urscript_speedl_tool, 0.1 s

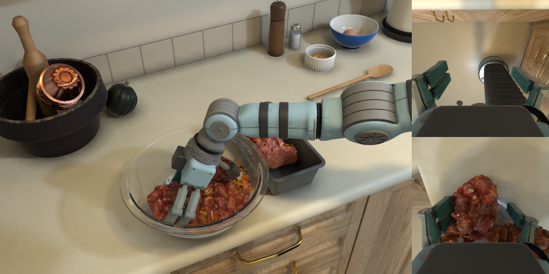R -104 662 553, -46 89 -5, -4 3 100, 106. L 163 541 -162, 0 100 0, -37 0 93, 120. Camera 1600, -4 66 75, 100 6 0

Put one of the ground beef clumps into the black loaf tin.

speedl(in_tool([0.001, -0.009, -0.022, -0.06, -0.05, -0.01]), a=5) # right
rq_move(115) # right
speedl(in_tool([0.000, 0.000, 0.000, 0.00, 0.00, 0.00]), a=5) # left
rq_move(0) # left
